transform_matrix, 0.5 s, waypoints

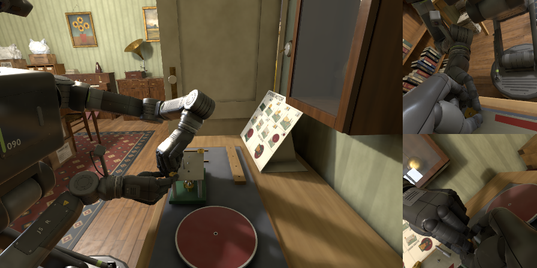R 452 42 109, 60 77 -19, 79 -61 0, 8, tips 15 32 123, 17 66 125, 7 45 63, -10 43 56, -22 42 51. L 454 49 114, 0 0 -100, 79 62 0, 5, tips 21 -33 123, 16 -61 125, 7 -45 63, -10 -43 56, -22 -42 51. Base. Camera 563 -472 431, -3 94 -35, 100 2 -3
right matrix: 0.118 0.789 0.603 0.452 0.154 -0.615 0.774 0.042 0.981 0.002 -0.193 0.109; gripper: 0.008; thumb: 0.015 0.032 0.123; index: 0.017 0.066 0.125; middle: 0.007 0.045 0.063; ring: -0.010 0.043 0.056; little: -0.022 0.042 0.051
left matrix: -0.618 0.786 -0.001 0.454 0.786 0.618 0.005 0.049 0.005 0.002 -1.000 0.114; gripper: 0.005; thumb: 0.021 -0.033 0.123; index: 0.016 -0.061 0.125; middle: 0.007 -0.045 0.063; ring: -0.010 -0.043 0.056; little: -0.022 -0.042 0.051
base: 0.000 0.000 0.000

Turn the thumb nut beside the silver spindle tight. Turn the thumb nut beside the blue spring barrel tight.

right matrix: 0.120 0.790 0.602 0.453 0.155 -0.614 0.774 0.041 0.981 0.000 -0.196 0.110; gripper: 0.000; thumb: 0.021 0.065 0.108; index: 0.022 0.030 0.107; ring: -0.010 0.041 0.057; little: -0.021 0.041 0.052
left matrix: -0.618 0.786 0.005 0.457 0.786 0.618 0.002 0.046 -0.002 0.005 -1.000 0.114; gripper: 0.009; thumb: 0.021 -0.030 0.123; index: 0.016 -0.064 0.125; middle: 0.007 -0.044 0.064; little: -0.021 -0.042 0.051
base: 0.000 0.000 -0.001
